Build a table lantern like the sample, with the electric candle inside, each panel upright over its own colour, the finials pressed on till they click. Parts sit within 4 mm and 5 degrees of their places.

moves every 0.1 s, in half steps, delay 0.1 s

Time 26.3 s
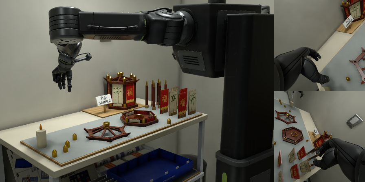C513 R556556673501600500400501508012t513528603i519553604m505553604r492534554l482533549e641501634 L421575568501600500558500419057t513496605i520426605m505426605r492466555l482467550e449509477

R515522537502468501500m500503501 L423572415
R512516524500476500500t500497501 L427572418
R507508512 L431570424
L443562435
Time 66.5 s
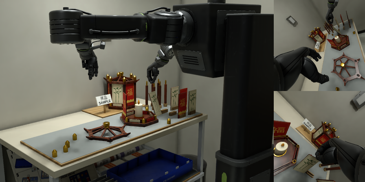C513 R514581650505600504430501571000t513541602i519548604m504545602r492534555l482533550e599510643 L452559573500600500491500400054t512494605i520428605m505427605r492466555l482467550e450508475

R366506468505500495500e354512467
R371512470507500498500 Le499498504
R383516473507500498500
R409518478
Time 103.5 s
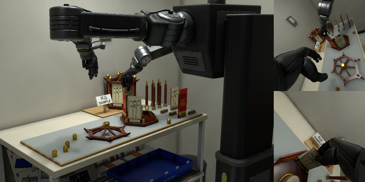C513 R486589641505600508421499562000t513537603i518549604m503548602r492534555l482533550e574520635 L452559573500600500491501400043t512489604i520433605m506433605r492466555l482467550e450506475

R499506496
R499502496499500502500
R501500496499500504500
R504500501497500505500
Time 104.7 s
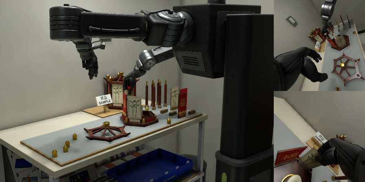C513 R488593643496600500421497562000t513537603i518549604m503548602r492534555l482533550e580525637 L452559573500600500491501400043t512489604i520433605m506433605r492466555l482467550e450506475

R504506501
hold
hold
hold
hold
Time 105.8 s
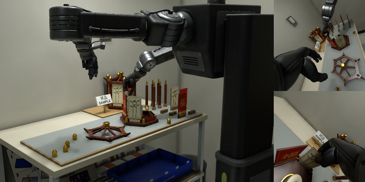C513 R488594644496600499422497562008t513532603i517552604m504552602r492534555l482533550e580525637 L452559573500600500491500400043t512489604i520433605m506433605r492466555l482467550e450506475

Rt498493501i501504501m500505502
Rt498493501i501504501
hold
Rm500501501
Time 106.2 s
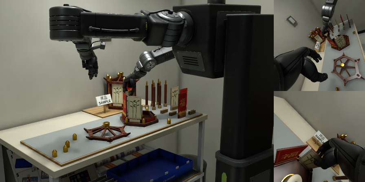C513 R488594643496600499421497562019t511524604i518556605m504556604r492534555l482533550e580525637 L452559573500600500491501400043t512489604i520433605m506433605r492466555l482467550e450506475

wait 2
Rt500507499i501497500m499497500
Ri501496499m500496499
Rt500507499i500495499m500496499
Rt501507499i500496499m500496499
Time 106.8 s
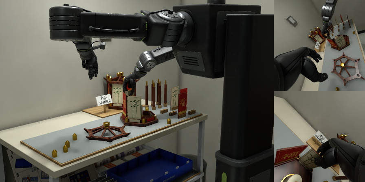C513 R488594643496600499421497562010t511530604i519552604m503553604r492534555l482533550e580525637 L452559573500600500491501400043t512489604i520433605m506433605r492466555l482467550e450506475

Rt501507499i500496499m500496499
Rt501507499i500496499m500496499
Rt502507498m500496498
Rt502508498i499497500m500496499
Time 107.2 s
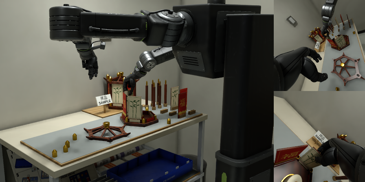C513 R488594644496600499422497562001t512536603i519550604m503549603r492534555l482533550e580525637 L452559573500600500491501400043t512489604i520433605m506433605r492466555l482467550e450506475

Rt502510497
Rt502511496i499497499m501496499
Rt503512495
hold
Rm500496498
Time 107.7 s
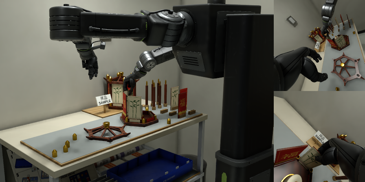C513 R488594644496600500421497562000t513538603i518551605m504549603r492534555l482533550e580525637 L452559573500600500491500400043t512489604i520433605m506433605r492466555l482467550e450506475

hold
hold
R505500495
hold
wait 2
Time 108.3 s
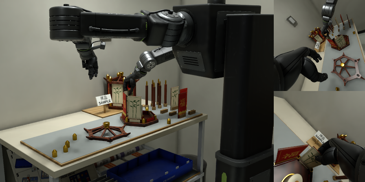C513 R489594643496600500421497562000t513538603i518551605m504549603r492534555l482533550e581525637 L452559573500600500491501400043t512489604i520433605m506433605r492466555l482467550e450506475

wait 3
Rt500495501i500502500m500503500
Rt501496500i499502500
Rt502497500i499503500m501503500
Rt501496500m501503500
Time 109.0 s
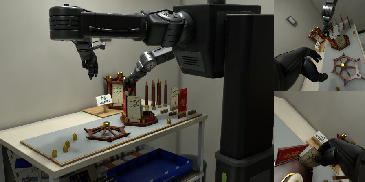C513 R489594643496600499421497562006t514534603i517553605m504552603r492534555l482533550e581526637 L452559573500600500491500400043t512489604i520433605m506433605r492466555l482467550e450506475

R504498499t499494501i500503500m500504501
Rt498493501i501503501m499504502
Rt497493501
Rt498494501
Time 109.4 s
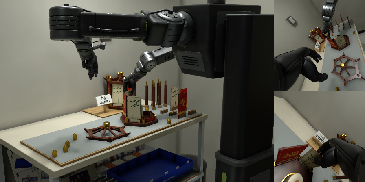C513 R489594643496600500421497562017t512527604i518557605m504556605r492534555l482533550e581526637 L452559573500600500491501400043t512489604i520433605m506433605r492466555l482467550e450506475

Rt499496500
hold
hold
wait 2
R502478499t501499500i502499500m502500500e499484502
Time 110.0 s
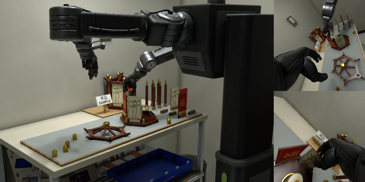C513 R489594643496600499421497562021t511523604i518557606m503556605r492534555l482533550e581526637 L452559573500600500491501400043t512489604i520433605m506433605r492466555l482467550e450506475

R504458499e500468506
R508434500t501499500
R523428500499502502500
R558438501498504501500
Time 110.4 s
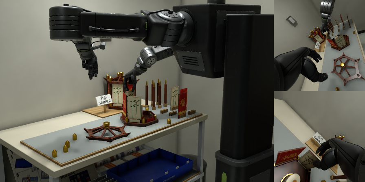C513 R490586643496600500422497562021t512522604i520556606m505556605r492534555l482533550e582520639 L452559573500600500491500400043t512489604i520433605m506433605r492466555l482467550e450506475

R597460501496504501500
R628480501493506502500
R640490502493506502500e634490517
R645494501493508502500e639490508
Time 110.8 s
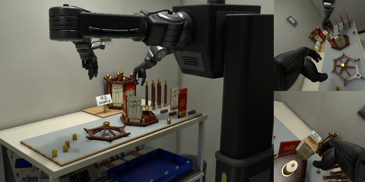C513 R507581643494600498424497564022t512522604i520556606m505556605r492534555l482533550e600517642 L452559573500600501491501400043t512489604i520433605m506433605r492466555l482467550e450506475

R645498501493508502500e639488498
R645500499491508502500
R645500501491508502500
R646502502491508502500
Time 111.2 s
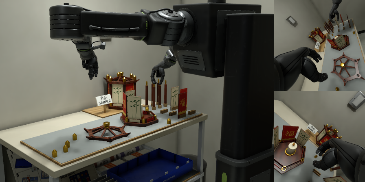C513 R529580644492599494427498568022t512522604i520556606m505556605r492534555l482533550e623516641 L452559573500600500491501400043t512489604i520433605m506433605r492466555l482467550e450506475

R645504501491508502500
R639506500
R625508498496504501500
R591520500
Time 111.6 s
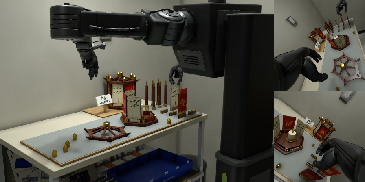C513 R554581644490599491429499571022t512522604i520556606m505556605r492534555l482533550e645515632 L453559573500600500491501400043t512489604i520433605m506433605r492466555l482467550e450506476

R554530498498502499500
R525528500
R509518498
hold
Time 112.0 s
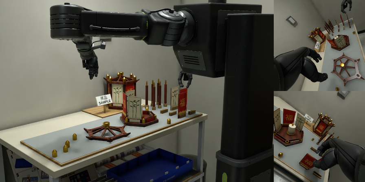C513 R558585644490599490430500571022t512522604i520556606m505556605r492534555l482533550e650516629 L453559573500600500491500400043t512489604i520433605m506433605r492466555l482467550e450506476

hold
hold
hold
hold
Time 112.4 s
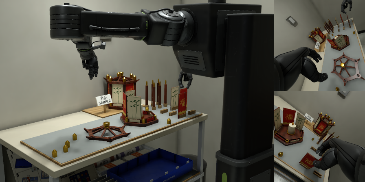C513 R558585644490599490430500571022t512522604i520556606m505556605r492534555l482533550e651516629 L453559573500600500491500400043t512489604i520433605m506433605r492466555l482467550e450506476

hold
hold
hold
R501500498
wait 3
R495514505
R489530510
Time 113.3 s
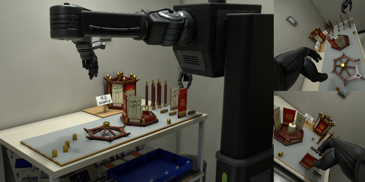C513 R558586644490599490430500571022t512522604i520556606m505556605r492534555l482533550e650516629 L453559573500600500491500400043t512489604i520433605m506433605r492466555l482467550e450506476

R487544509e468512518
R490550508
R495550503
R500544500
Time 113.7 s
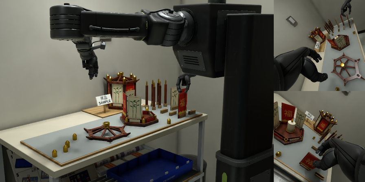C513 R556595645490599490430500571022t512522604i520556606m505556605r492534555l482533550e646518632 L453559573500600500491500400043t512489604i520433605m506433605r492466555l482467550e450506476

R502532499
hold
hold
hold
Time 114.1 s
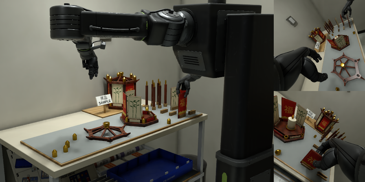C513 R556598645490599490430500571022t512522604i520556606m505556605r492534555l482533550e645520632 L453559573500600500491500400043t512489604i520433605m506433605r492466555l482467550e450506476

hold
Rt500504500i499498500m499497500
Rt500506500i498495499m499495498
Ri499495499m499495498
Rt501506500i499495499m499495498
Rt501507499i500495499m499496499
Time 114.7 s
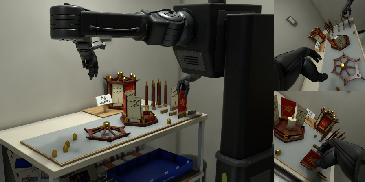C513 R556598645490599490430500571011t512528604i518552605m504551603r492534555l482533550e645520632 L453559573500600500491500400043t512489604i520433605m506433605r492466555l482467550e450506476

Rt502507499i499495499m499496499
Rt502508498i500495498m500496499
Rt501508498i499495498m500496499
Rt501509498i500495498m500496499
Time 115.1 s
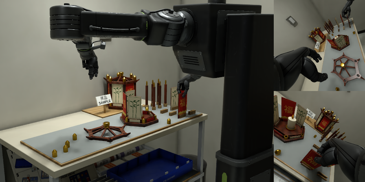C513 R556598645490599490430500571001t514534604i518547604m503547603r492534555l482533550e645520632 L453559573500600500491500400043t512489604i520433605m506433605r492466555l482467550e450506476

Rt500510497m500495498
Ri500495498
hold
Ri499495498
hold
R502488499
R502468499
R492448492
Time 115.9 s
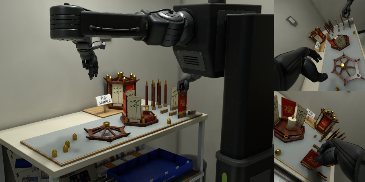C513 R556596645490599490430500571000t513534604i518547604m503547603r492534555l482533550e645519632 L453559573500600500491500400043t512489604i520433605m506433605r492466555l482467550e450506476

R473434478502500499500
R447430459503500497500
R423432440503500495500e428490537
R406442425506500493500e394492546
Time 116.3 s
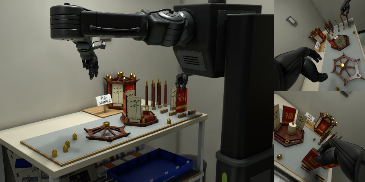C513 R551587642491599491430500571000t513534604i518547604m503546602r492534555l482533550e641517634 L453559573500600500491500400043t512489604i520433605m506433605r492466555l482467550e450506476

R394458416506500493500e371500548
R389476412508500494500e348508542
R387490410508498494500e338514531
R389502412e334516516
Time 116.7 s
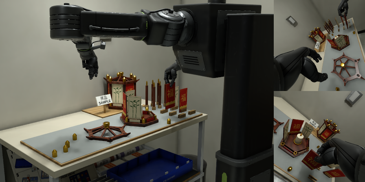C513 R534581629495600495430500571000t513534604i518547604m503546602r492534555l482533550e618518642 L453559573500600500491500400043t512489604i520433605m506433605r492466555l482467550e450506476

R395512414505500495500e330500502
R412518427505500497500e349482493
R434522445505500497500e374474485
R459518466e417476486
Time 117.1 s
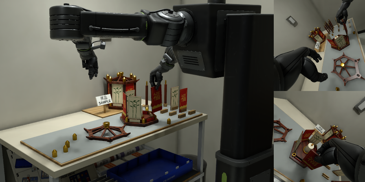C513 R516583615498600498430500571000t513534604i518547604m503546602r492534555l482533550e593517641 L452559573500600500491500400043t512489604i520433605m506433605r492466555l482467550e450506476

R482512483
hold
hold
hold
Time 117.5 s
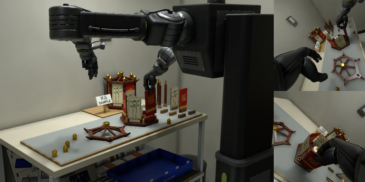C513 R513585613499600499430500571000t513534604i518547604m503546602r492534555l482533550e588515640 L452559573500600500491500400043t512489604i520433605m506433605r492466555l482467550e450506476

hold
hold
hold
hold
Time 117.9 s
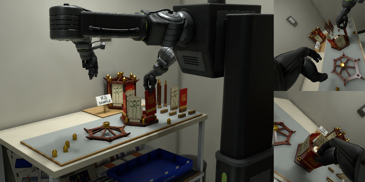C513 R513585613499600499430500571000t513534604i518547604m503546602r492534555l482533550e588515640 L452559572500600500491501400043t512489604i520433605m506433605r492466555l482467550e450506475

hold
hold
hold
R504498501
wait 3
R496502507497492497500
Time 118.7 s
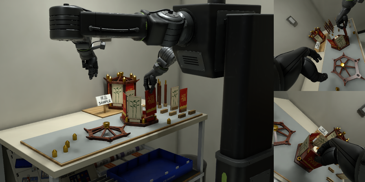C513 R513585613499600499430500571000t513534604i518547604m503546602r492534555l482533550e588515641 L452559573500600500491500400043t512489604i520433605m506433605r492466555l482467550e450506475

R488504513493486494500
R485506517491484494500
R488504513493486494500
R494506507
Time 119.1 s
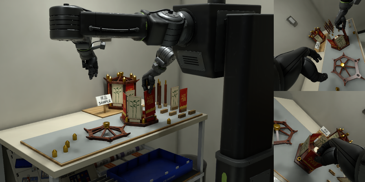C513 R511586616502600495425505566000t513534604i518547604m503546602r492534555l482533550e589514641 L452559573500600500491500400043t512489604i520433605m506433605r492466555l482467550e450506475

R499508504
R502510501
R502510499
R499506496
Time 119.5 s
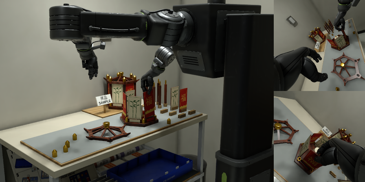C513 R511588616503600494424506564000t513534604i518547604m503546602r492534555l482533550e588515641 L452559572500600500491501400043t512489604i520433605m506433605r492466555l482467550e450506475

R498504493
R499502496497498503500
R504502501495498505500
R511502507492500508500
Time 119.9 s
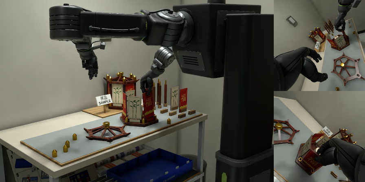C513 R510588615502600493423506564000t513534604i518547604m503546602r492534555l482533550e588516641 L452559572500600500491501400043t512489604i520433605m506433605r492466555l482467550e450506475

R516504510491500510500
R517506513491500512500
R517510513491500512500
R514514510492500508500
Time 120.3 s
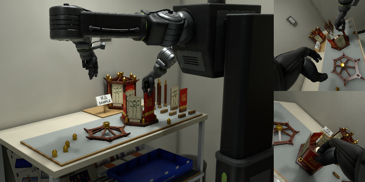C513 R512589617496599488423505563000t513534604i518547604m503546602r492534555l482533550e594518642 L453559573500600500491501400043t512489604i520433605m506433605r492466555l482467550e450506475

R511516507
R505516503
R503512503e498502499
R504508501
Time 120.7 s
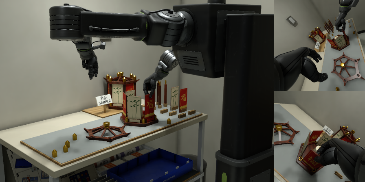C513 R513592618495599486423505563000t513534604i518547604m503546602r492534555l482533550e597519642 L452559573500600500491500400043t512489604i520433605m506433605r492466555l482467550e450506475

hold
hold
hold
hold
Rt500497500i499502500m500503500
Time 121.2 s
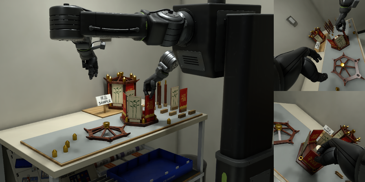C513 R513593618495599486423505563000t513534604i518547604m503546602r492534555l482533550e596519642 L452559573500600500491500400043t512489604i520433605m506433605r492466555l482467550e450506475

Rt501498499
Rt501498499i499502500m501503500
Rt501497499i500502500m500503500
Rt498494501i500502500
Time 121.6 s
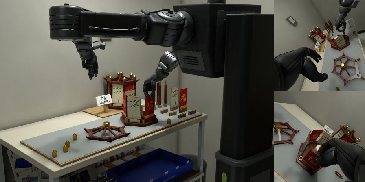C513 R513593618495599486423505563005t514531603i517549604m504549602r492534555l482533550e596519642 L452559573500600500491500400043t512489604i520433605m506433605r492466555l482467550e450506475

Rt497492501i501502500m500504501
Ri501504501m500505502
Ri501505501m500505502
Ri500505501
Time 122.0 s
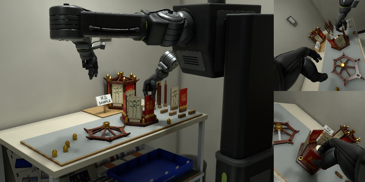C513 R513593618495599486423505563018t512524604i518554604m503555604r492534555l482533550e596519642 L452559573500600500491500400043t512489604i520433605m506433605r492466555l482467550e450506475

Ri500503501m500502501
hold
hold
R502482499t501498500i502500500m502500500
R506464502
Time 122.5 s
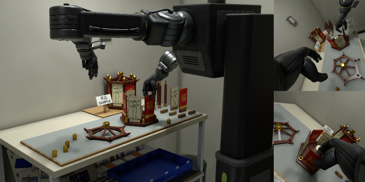C513 R513592618495599486423505563021t511523604i518557605m504557605r492534555l482533550e597519642 L452559573500600500491500400043t512489604i520433605m506433605r492466555l482467550e450506475

R520456518505502497500t501499500
R540460538508502494500
R561474560515504490500e552460508
R577484576518504486500 Le499496504
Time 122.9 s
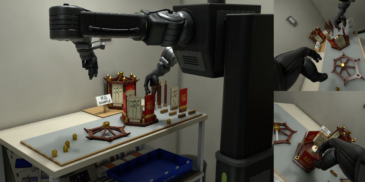C513 R519586625498600491424504565022t512522604i520557605m505556605r492534555l482533550e602514643 L452559573500600501491501400043t512489604i520433605m506433605r492466555l482467550e450506475

R587490585521504483500
R592492591521504483500
R594494591522504481500
R594494591524506481500
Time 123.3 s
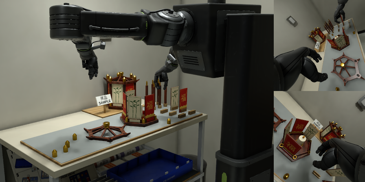C513 R532585638506600501425504566022t512522604i520557605m505556605r492534555l482533550e614509643 L452559573500600500491500400043t512489604i520433605m506433605r492466555l482467550e450506476

R592496591524506481500e565482490
R592496591526506482500
R590498590528506479500e555498488
R588498588529506477500e557514486
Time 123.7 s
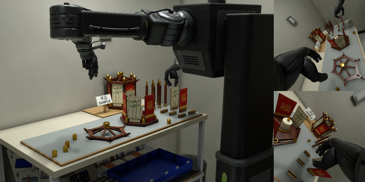C513 R547584653516598515428502569022t512522604i520557605m505556605r492534555l482533550e625507641 L453559573500600500491501400043t512489604i520433605m506433605r492466555l482467550e450506476

R584500582526506480500e554516485
R575502574519504484500e545510485
R563506560
R546510545
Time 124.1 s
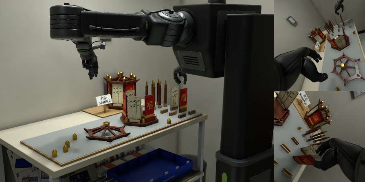C513 R560584666526593525430501571022t512522604i520557605m505556605r492534555l482533550e633509638 L453559573500600500491500400043t512489604i520433605m506433605r492466555l482467550e450506476

R528508526
R515506512502500501500
R505500503502500501500
hold
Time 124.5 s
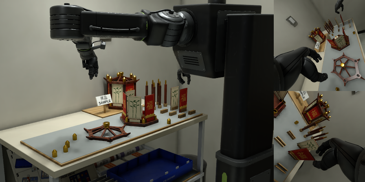C513 R563586670526593526430500571022t512522604i520557605m505556605r492534555l482533550e636509637 L453559573500600500491500400043t512489604i520433605m506433605r492466555l482467550e450506476

R501498498
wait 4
R499500496
hold
hold
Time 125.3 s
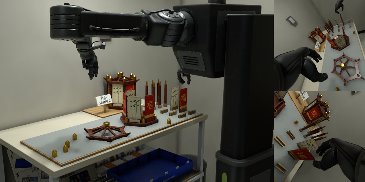C513 R563586670527593526430500571022t512522604i520557605m505556605r492534555l482533550e636509637 L453559573500600500491500400043t512489604i520433605m506433605r492466555l482467550e450506476

R501498498
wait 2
R495514503
R490530508
R489544510
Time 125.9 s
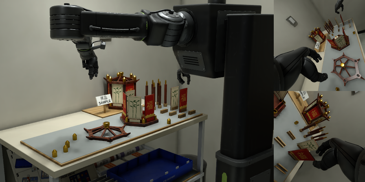C513 R563587670527593526430500571022t512522604i520557605m505556605r492534555l482533550e634510638 L453559573500600500491500400043t512489604i520433605m506433605r492466555l482467550e450506476

R492550506
R497548503
R500544500
R501530498
